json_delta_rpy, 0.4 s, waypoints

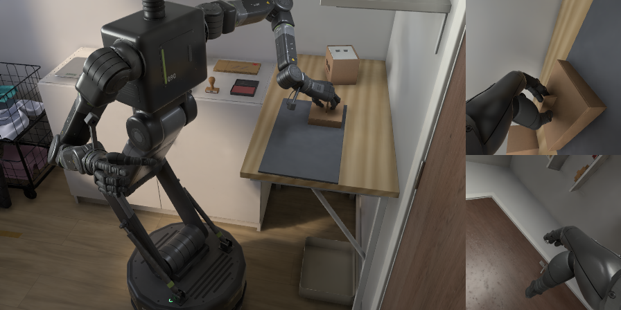R 319 -432 334, 94 32 10, 26 -89 38, 96, tips 15 -12 123, 21 106 124, 4 106 125, -13 107 122, -28 104 102. L 359 486 57, -2 61 -79, -96 -23 -15, 24, tips 15 -27 124, 24 -66 126, 6 -66 125, -10 -41 66, -22 -39 60. Base. Camera 925 -927 928, -47 65 -60, 82 57 -1

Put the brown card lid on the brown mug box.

{"right": {"position": {"x": 0.3, "y": 0.4, "z": 0.1}, "rotation": {"roll": 0.0, "pitch": 0.1, "yaw": 0.0}}, "left": {"position": {"x": 0.2, "y": 0.1, "z": 0.1}, "rotation": {"roll": -0.5, "pitch": -0.5, "yaw": 0.0}, "grip": 0.11, "thumb": {"thumb_x": 0.1, "thumb_y": -5.7, "thumb_z": 1.0}, "index": {"index_x": 0.1, "index_y": 10.3, "index_z": 0.1}, "middle": {"middle_x": 0.0, "middle_y": 8.6, "middle_z": 0.1}, "ring": {"ring_x": 0.2, "ring_y": 0.0, "ring_z": -0.7}, "little": {"little_x": 0.2, "little_y": -0.5, "little_z": -0.4}}, "base": {"forward": 0.1, "left": 0.3, "turn_left": 0.0}}
